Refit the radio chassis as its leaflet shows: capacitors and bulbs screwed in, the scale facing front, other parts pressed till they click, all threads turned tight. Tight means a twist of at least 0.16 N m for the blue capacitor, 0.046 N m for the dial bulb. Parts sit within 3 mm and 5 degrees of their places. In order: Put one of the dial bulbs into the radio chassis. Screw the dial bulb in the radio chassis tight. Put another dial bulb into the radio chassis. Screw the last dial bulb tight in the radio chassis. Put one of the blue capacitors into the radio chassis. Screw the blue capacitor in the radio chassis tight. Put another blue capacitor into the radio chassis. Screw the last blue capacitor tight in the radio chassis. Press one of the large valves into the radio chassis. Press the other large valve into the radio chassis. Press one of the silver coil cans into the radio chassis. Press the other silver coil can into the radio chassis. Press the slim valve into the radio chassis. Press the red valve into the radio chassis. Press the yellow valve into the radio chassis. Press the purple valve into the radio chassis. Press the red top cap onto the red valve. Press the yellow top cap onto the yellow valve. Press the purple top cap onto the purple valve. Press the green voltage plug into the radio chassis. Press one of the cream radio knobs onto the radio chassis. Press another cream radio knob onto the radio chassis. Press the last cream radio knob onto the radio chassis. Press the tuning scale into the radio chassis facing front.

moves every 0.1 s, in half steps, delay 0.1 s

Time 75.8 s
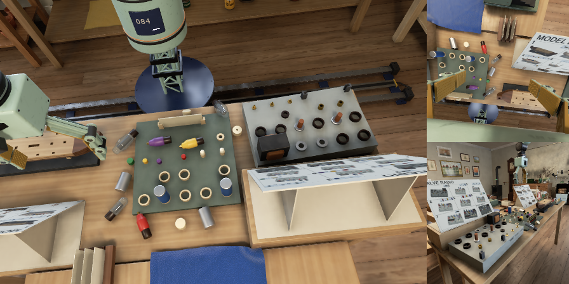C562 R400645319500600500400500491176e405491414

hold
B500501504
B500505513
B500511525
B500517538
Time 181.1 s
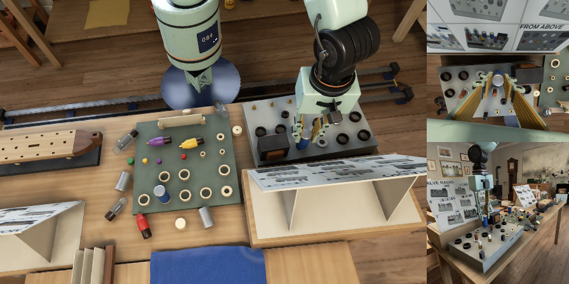C562 R551686353500600500401500512033e508527433

R502502498498578500500
R502502498498578500500
R500502498498578500500
R500502498498580498500
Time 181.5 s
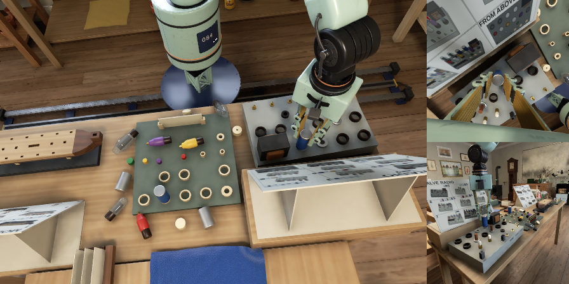C562 R551686353499600500425499566033e508526433

R500502498498580498500
R500502498498578498500
R500502498498578498500
R500502498498580498500
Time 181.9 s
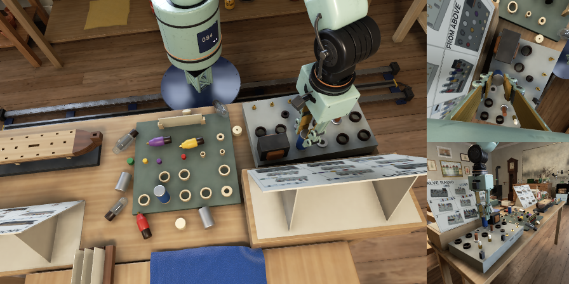C562 R551686353499600500476500597033e508526433

R500502498498578500500
R500502500498578500500
R500502500498580500500
R500502500498578500500
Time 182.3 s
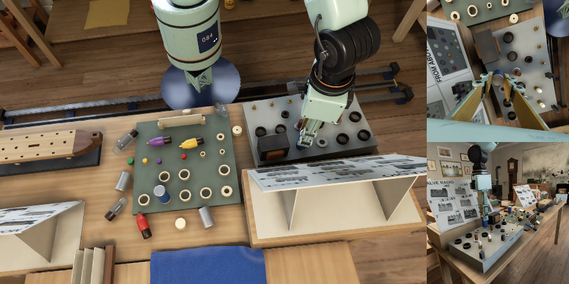C562 R551686353499600500536500593033e508527433

R500502500498566500500
R500502500498550500500
R500502500498530500500
hold
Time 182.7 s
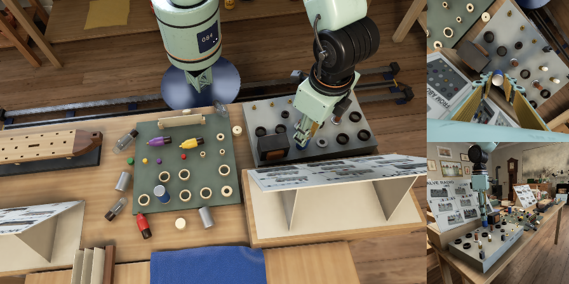C562 R551686353500600500572500570033e508527433

hold
R500502500498500500510
hold
hold
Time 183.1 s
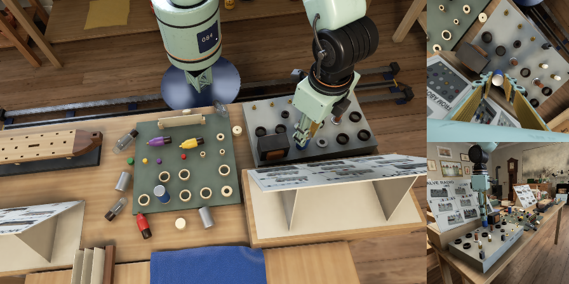C562 R551686353500600500575500566039e508526433

hold
hold
R500500500500490502500
R500500500500474502500
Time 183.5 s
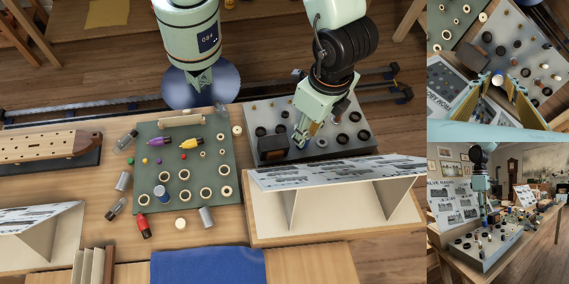C562 R551686353500600499575501567044e508526434

R500500500500454500500
R500500498500434500500
R500500498500424500500
R500500500500422500500
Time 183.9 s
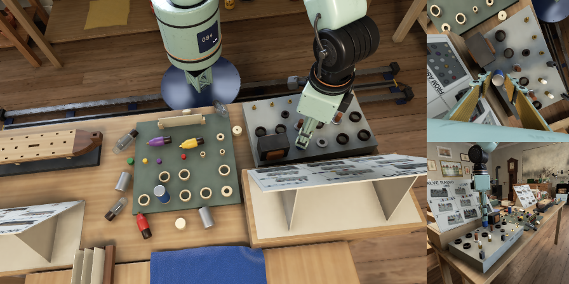C562 R551686353499600499542501591044e508526433

R500498500500420500500
R500500500500420502500
R500500500502422502500
R502500500502422500500
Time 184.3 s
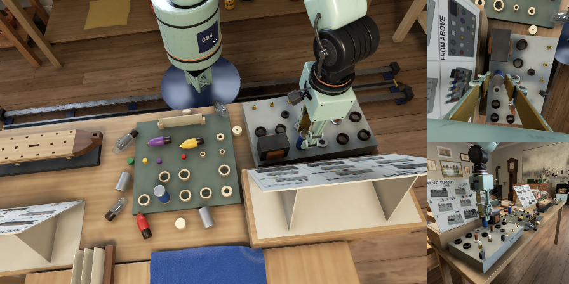C562 R551686353499600499483501598044e508526434

R500500498500422500500
R500500500500422500500
R500500500500420500500
R500500500500420500500
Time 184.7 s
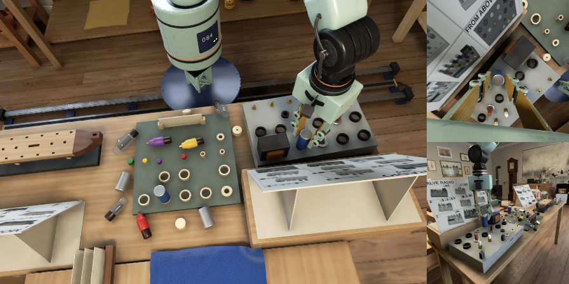C562 R551686353500600499430500571044e508526433

R500500500500422500500
R502500500500422502500
R502500500500422502500
R500500500500422500500
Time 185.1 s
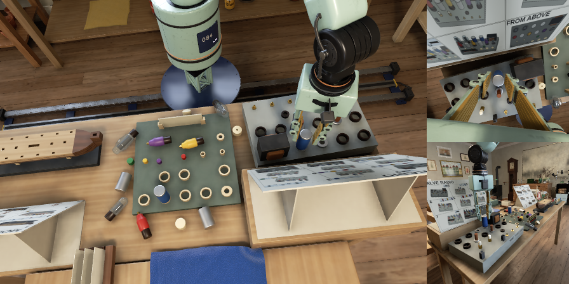C562 R551686353500600499403500525044e508526433

R498500500502422500500
R500500500502420500500
R502502500500420500500
R500500502500422500500
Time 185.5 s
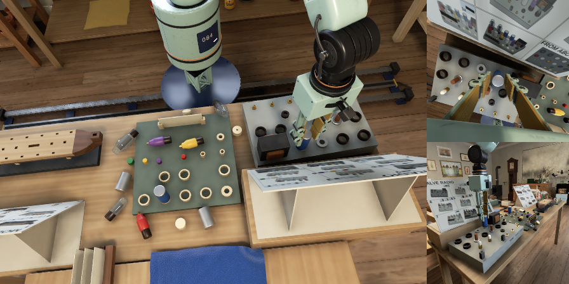C562 R551686353500600500409500458044e508527433

R500500502500422502500
R500500500500422502500
R500500500500422500500
R500500500500420500500
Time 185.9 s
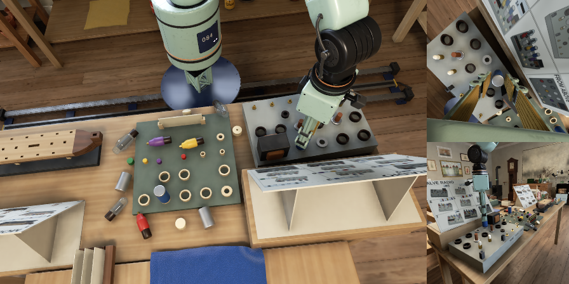C562 R551686353499600500449499414044e508527433

R500500500500420500500
R500500500500422500500
R498500500500422500500
R500500500500422500500
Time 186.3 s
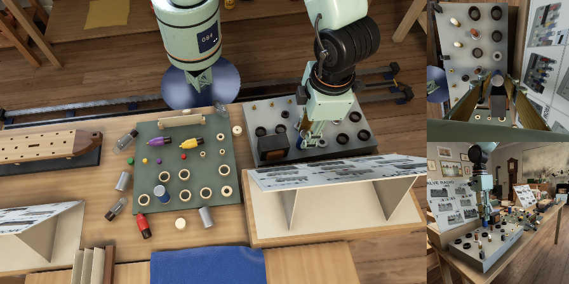C562 R551686353500600499508499400044e508526433

R500500500500422500500
R500500500500422502500
R500500500500422502500
R500500500500420500500
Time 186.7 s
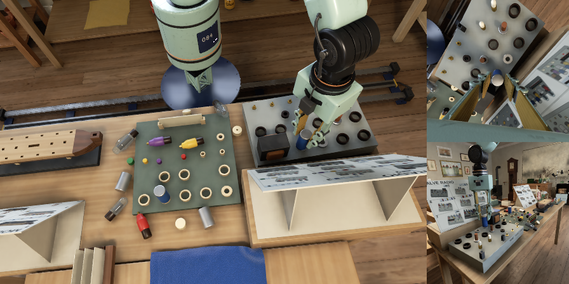C562 R551686353499600499563500423044e508526434

R500500500500420500500
R500500500500422500500
R500500500502422500500
R498500500502422502500
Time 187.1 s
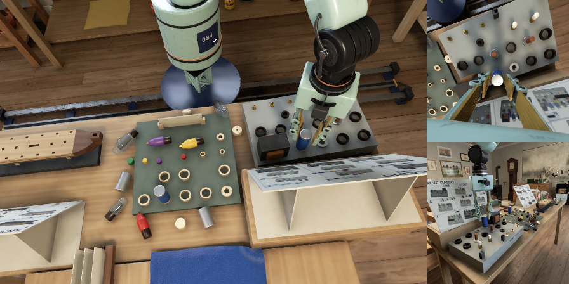C562 R551686353500600499596500473044e508526434

R500500500500426500500
R502500500500442500500
R500500500500464500460
R500502500500484500460
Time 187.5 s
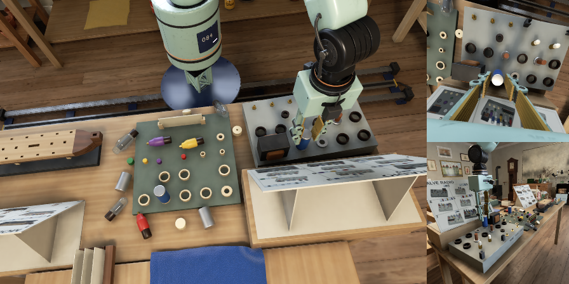C562 R551686353500600500598501519044e508526433

R498500500500496500460
R500498500500500500460
R502500500500500500490
R502500500500500500490
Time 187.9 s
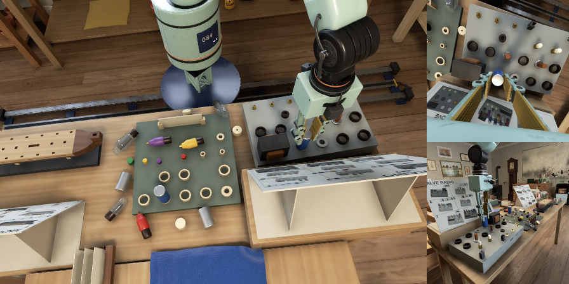C562 R551686353499600500596501527034e508526433

R500500500500502500490
hold
R500500500500500500500
hold
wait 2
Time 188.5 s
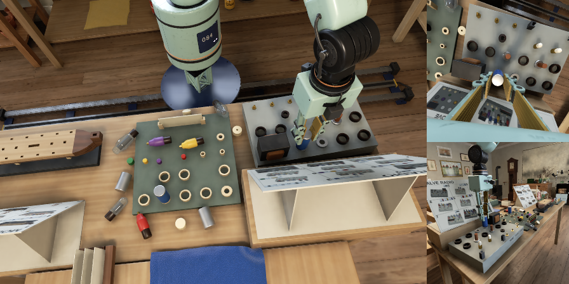C562 R551686353499600500596501527033e508526433

hold
R502500500500516500500
R502500500500534500500
R502500500500554500500
R500500500500570500500
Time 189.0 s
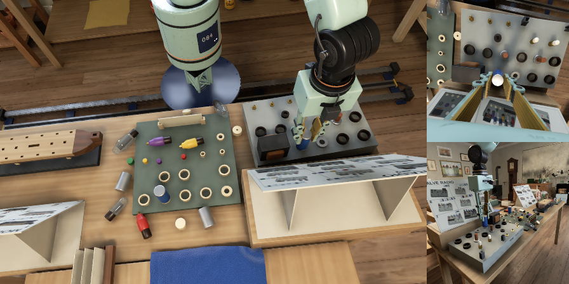C562 R551686353499600500600501509033e508527433

R500500500498578500500
R502500500498580500500
R502500500500580498500
R502500500500580498500
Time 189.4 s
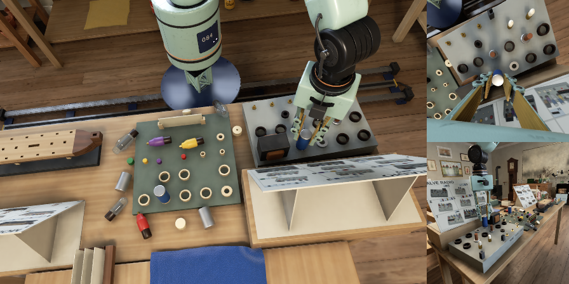C562 R551686353499600499591501458033e508527433

R502500500500578498500
R502500500498578498500
R502500500498580498500
R502500500498580498500
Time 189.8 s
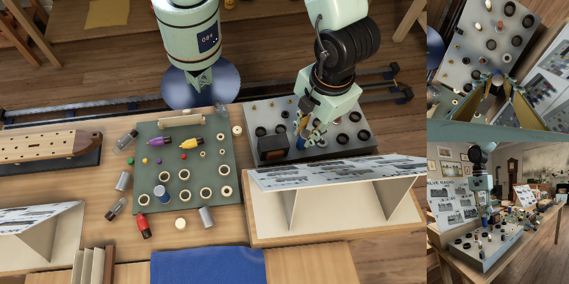C562 R551686353499600500544500410033e508527433

R502500500498578498500
R502500500498578498500
R502500500498578498500
R502500500498580498500
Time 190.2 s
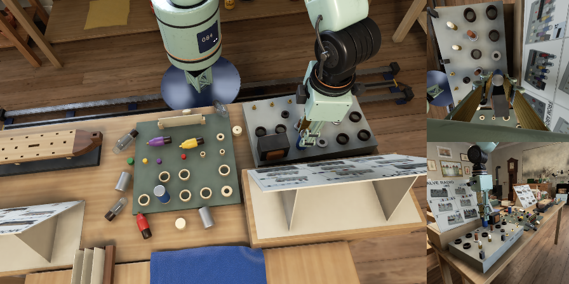C562 R551686353499600500485500401033e508527433

R502500500498580498500
R502500500496578499500
R502500500496578501500
R502500498498580500500
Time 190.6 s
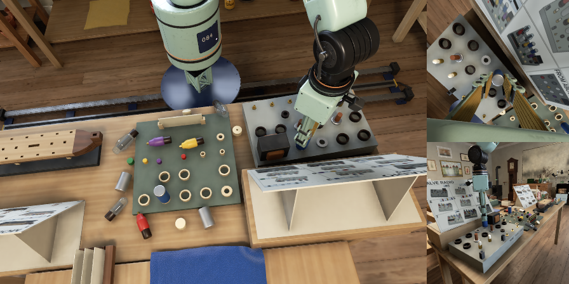C562 R551686353500600500437500423033e508527433

R502500498498578500500
R502500498498578500500
R502500498498580500500
R502500498498580500500
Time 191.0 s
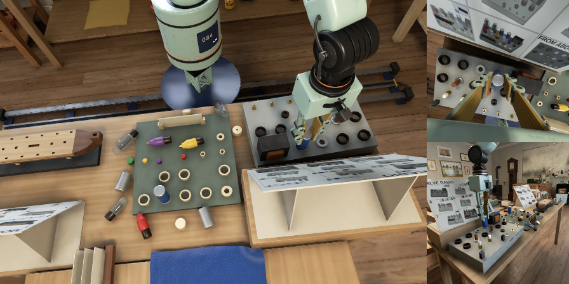C562 R551686353500600500402500480033e508527433

R502500498498578500500
R502500498498578500500
R502500498498580500500
R502500498498580500500
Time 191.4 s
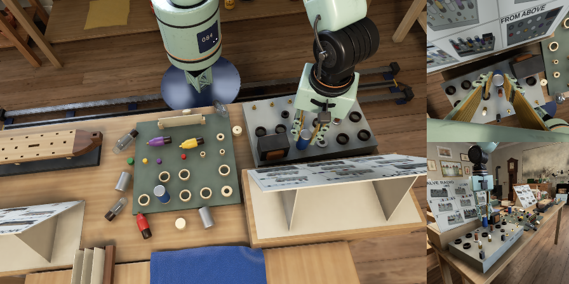C562 R551686353500600500405500533033e508527433

R502500498498578500500
R502500498498578500500
R502500498500578500500
R500500498500578498500
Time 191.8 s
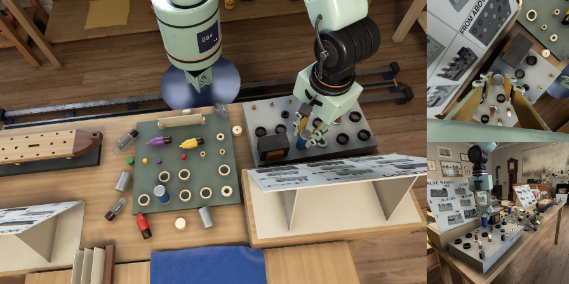C562 R551687353499600500448500585033e508527433

R500500498498580498500
R500500498498580500500
R502500500498578500500
R500500500498578498500
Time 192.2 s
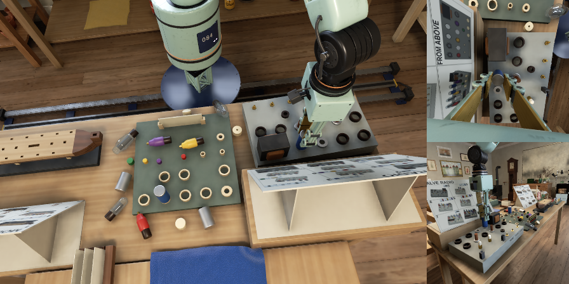C562 R551687353499600500506500600033e508527433

R500500500498578498500
R500500500498578500500
R500498500498568500500
R500498500498550500500
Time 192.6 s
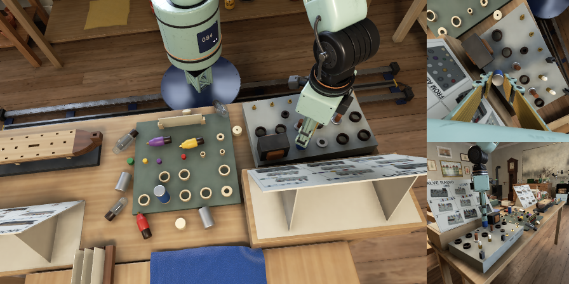C562 R551687353500600500561500579033e508527433

R500498500498530500500
hold
hold
hold
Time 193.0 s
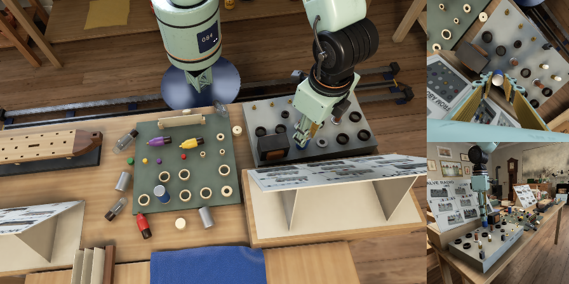C562 R551687353500600500574500567033e508527433

hold
hold
R502498500
R502496500
hold
hold
R502496500498500500510
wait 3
R500502500500496502500
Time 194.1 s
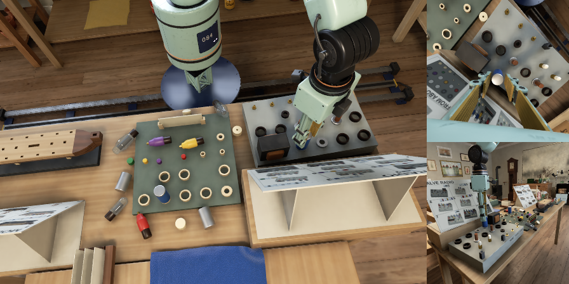C562 R551686353500600500574500567043e508526433

R498502500500482500500
R500500500500466500500
R500498500500444500500
R500500500500428500500
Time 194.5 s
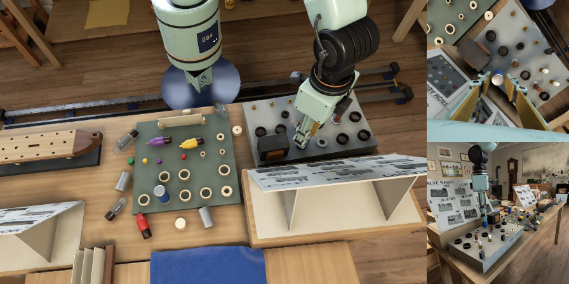C562 R551686353500600499565501576044e508526433

R498502500500422500500
R500500500500422502500
R500500500500422502500
R500500500500420500500
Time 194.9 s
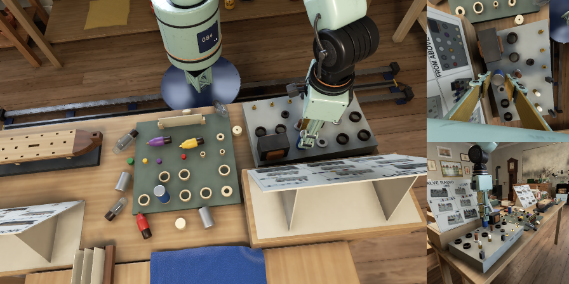C562 R551686353500600499520501598044e508526433

R500500500502420500500
R500500500502422500500
R500500500500422500500
R500500500500422500500
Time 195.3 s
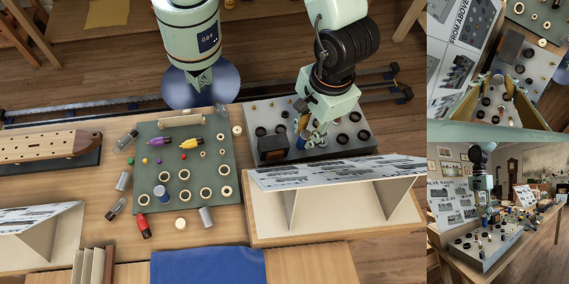C562 R551686353500600500453500589044e508527433

R500500500500422502500
R500500500500422502500
R500500500500422500500
R500500500500420500500
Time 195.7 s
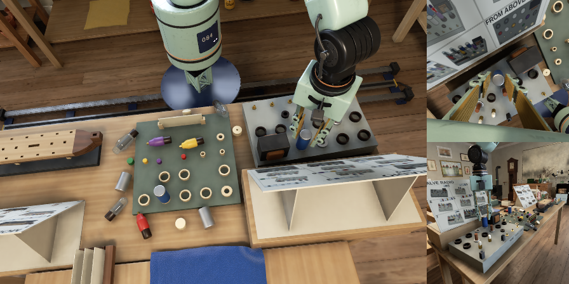C562 R551686353499600500415500553044e508527433

R500500500500420500500
R500500500500422500500
R500500500500422500500
R500500500500422502500
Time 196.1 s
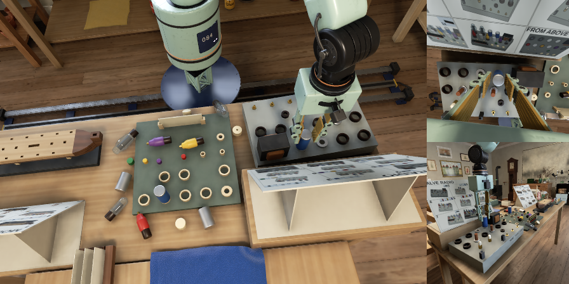C562 R551686353500600499401500487044e508526434

R500500500500422502500
R500500500502422500500
R500500500502422500500
R500500500500422500500
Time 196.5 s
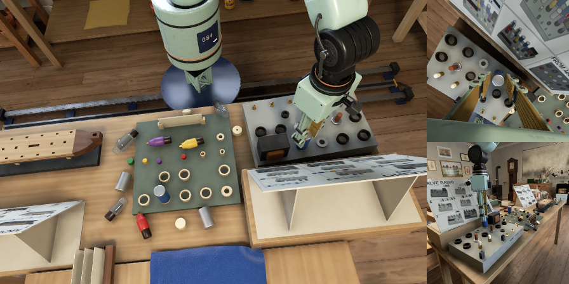C562 R551686353500600500426499433044e508526433

R500500500500420500500
R500500500500420500500
R500500500500422500500
R500500500500422502500
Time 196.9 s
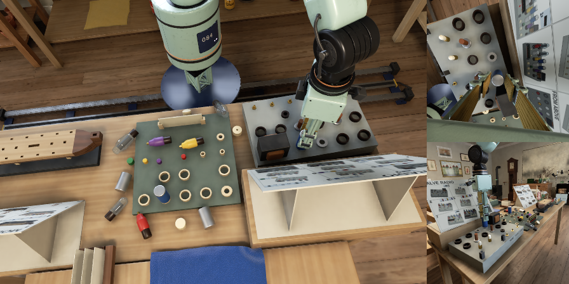C562 R551686353500600500479500402044e508526433

R500500500500422502500
R500502500500422500500
R500500500500422500500
R500498500500422500500
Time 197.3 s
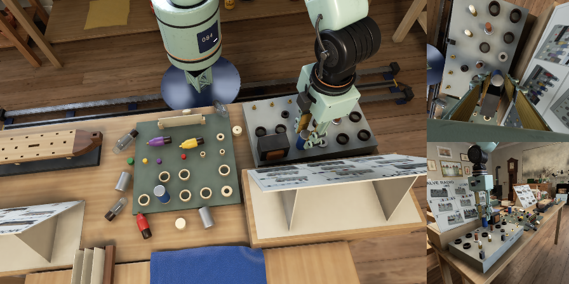C562 R551686353499600500538500407044e508527433

R500500500500420500500
R500500500500420500500
R500500500500422500500
R500500500500422500500
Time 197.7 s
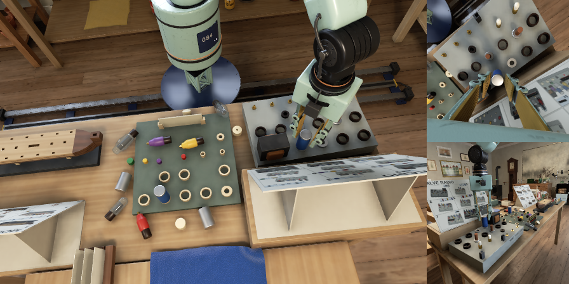C562 R551686353500600499580500440044e508526433

R500500500500422502500
R500500500500422502500
R500500500500434500500
R500500500502452500460
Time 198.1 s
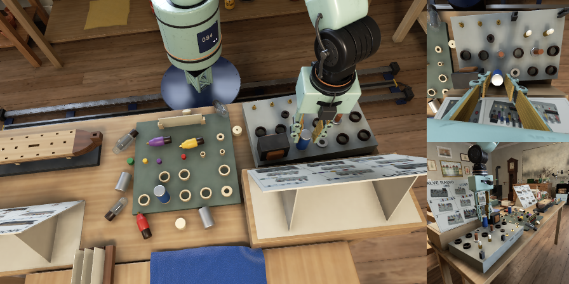C562 R551686353499600499600501503044e508526434

R500500500502474500460
R500500500500492500460
R502500500500500500490
R502500500500500500490
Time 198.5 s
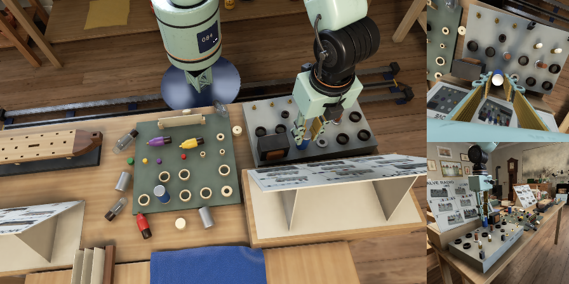C562 R551686353499600500596501527034e508527433

R502500500500500500490
hold
hold
hold
hold
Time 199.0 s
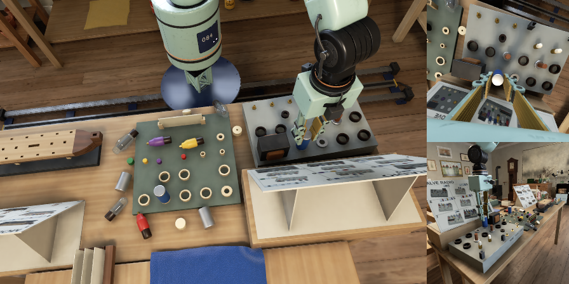C562 R551686353499600500596501527033e508527433

R502500500500516500500
R502500500500536500500
R502500500498556498500
R502500500498572498500
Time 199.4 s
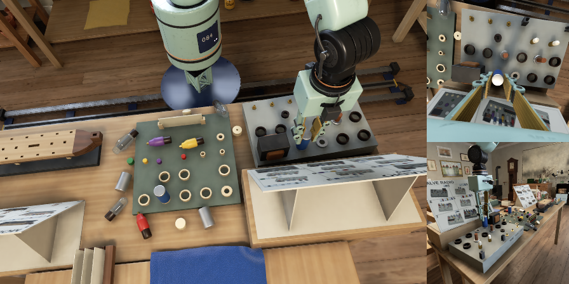C562 R551686353499600500600501509033e508527433

R502500500500580500500
R502500500500580498500
R502500500500580498500
R502500500500582500500
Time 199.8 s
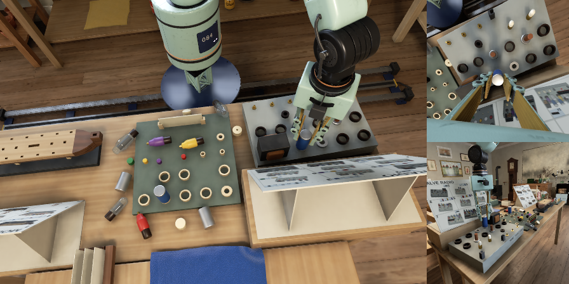C562 R551686353499600500588501453033e508527433

R502500500498582498500
R502500500498580498500
R502500500500580498500
R502500500498582498500
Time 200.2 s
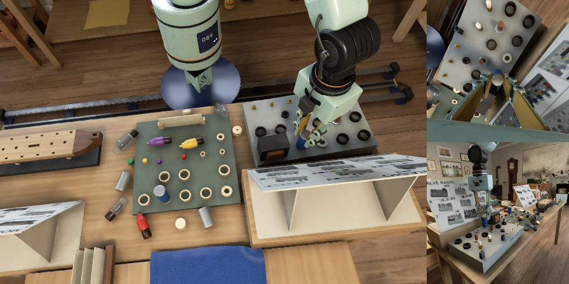C562 R551686353499600500545500411033e508527433

R502500500498582498500
R502500500498580498500
R502500500498580498500
R502500500498582498500
